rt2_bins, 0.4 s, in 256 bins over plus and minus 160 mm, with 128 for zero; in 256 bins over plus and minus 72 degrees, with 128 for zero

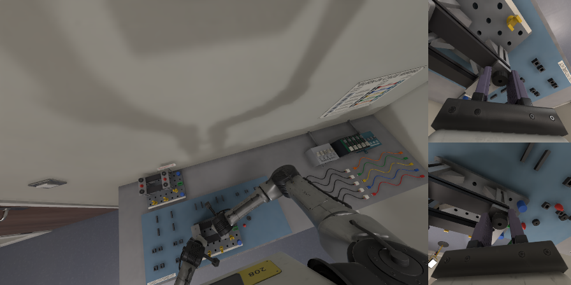R 161 -37 140, 1 0 -100, 57 -82 1, 31. L 95 104 141, -1 0 -100, -55 83 0, 31. Base. Camera 218 -19 1011, 41 -13 -90, -30 -95 0

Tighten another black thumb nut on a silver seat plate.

0 129 128 128 127 128 137 255 128 128 128 128 128 138 255 128 128 128
